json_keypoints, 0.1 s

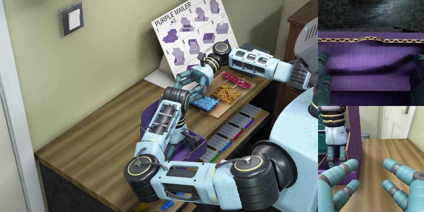R 571 -120 923, -3 96 -26, 100 4 1, 36, tips 19 -26 131, 19 26 131, -19 26 131, -19 -26 131. L 460 49 823, 0 1 -100, -4 100 1, 112, tips 18 70 129, 19 -71 128, -19 -71 129, -19 70 129. Base. Camera -275 907 1879, 54 -58 -61, -73 -69 1
{"right": {"points": [575.4, -235.8, 954.7, 543.6, -121.0, 923.2, 599.3, -119.0, 923.5], "thumb": [18.6, -26.0, 130.9], "index": [18.6, 25.9, 130.9], "middle": [-18.6, 25.9, 130.8], "ring": [-18.6, -26.0, 131.3]}, "left": {"points": [460.6, 47.8, 942.9, 457.3, 114.8, 823.6, 463.0, -16.8, 822.3], "thumb": [18.3, 70.0, 129.0], "index": [18.6, -70.5, 128.5], "middle": [-18.6, -70.8, 128.6], "ring": [-18.6, 70.4, 129.2]}, "base": [0.0, 0.0, 0.000]}

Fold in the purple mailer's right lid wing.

{"right": {"points": [576.2, -235.9, 954.9, 544.2, -121.1, 923.5, 599.7, -119.0, 923.8], "thumb": [18.6, -25.8, 131.6], "index": [18.6, 26.3, 131.6], "middle": [-18.6, 26.0, 131.5], "ring": [-18.6, -26.4, 131.4]}, "left": {"points": [459.8, 49.4, 926.4, 456.9, 115.6, 806.7, 462.6, -16.0, 806.2], "thumb": [18.3, 70.2, 129.0], "index": [18.6, -70.5, 129.0], "middle": [-18.6, -70.6, 129.3], "ring": [-18.6, 70.7, 129.1]}}
